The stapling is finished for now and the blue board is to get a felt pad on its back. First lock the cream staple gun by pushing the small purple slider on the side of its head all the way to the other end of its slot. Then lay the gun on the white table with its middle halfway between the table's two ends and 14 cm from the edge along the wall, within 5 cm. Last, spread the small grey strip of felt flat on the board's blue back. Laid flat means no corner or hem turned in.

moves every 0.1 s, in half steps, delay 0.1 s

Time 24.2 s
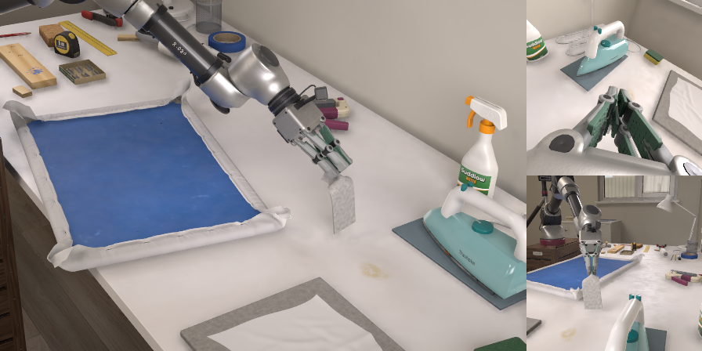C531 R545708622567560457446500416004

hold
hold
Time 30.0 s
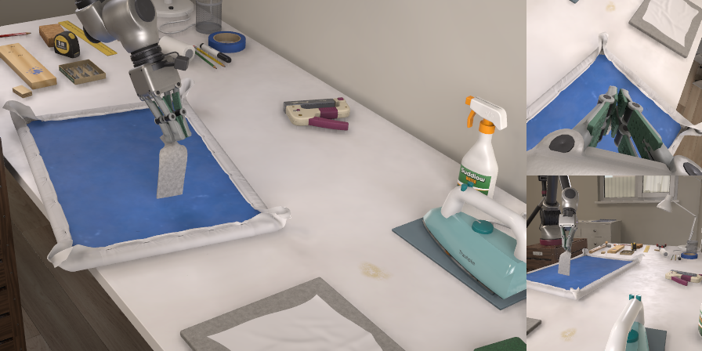C531 R465705642538586466434500425003

R468544565503502500500
R466538569503504500500
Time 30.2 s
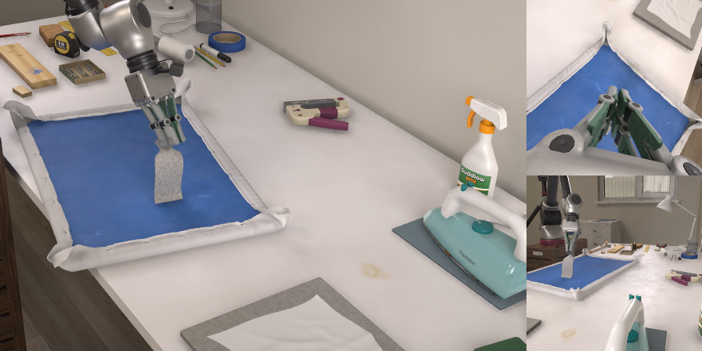C531 R462710648538586466434499425003

R465534570503506500500
R466532569500508500500
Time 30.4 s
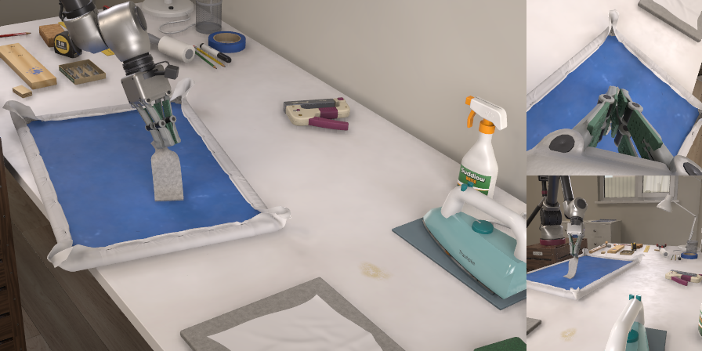C531 R459715655537586466433500426003

R468534568500510500500
R468538568500512500500
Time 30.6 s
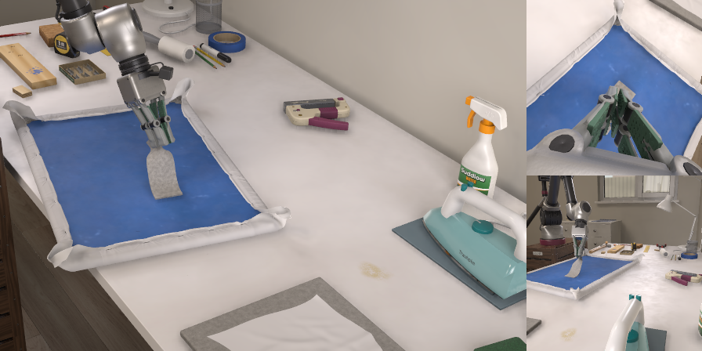C531 R456719663537586465431500428003

R468538568501512502500
R468534568501512502500
